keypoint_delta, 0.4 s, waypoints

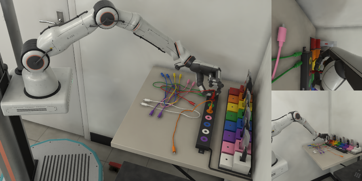R 405 865 1098, 21 62 -75, 98 -10 20, 0, tips 21 53 155, 32 78 158, 9 64 89, -15 61 79, -31 60 72. Base. Camera 919, 1 61 79, 100 -2 0

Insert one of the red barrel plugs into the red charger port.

R495508497505502503505500502t509530483i501470478m500499500r500500500l501500501 B500500500
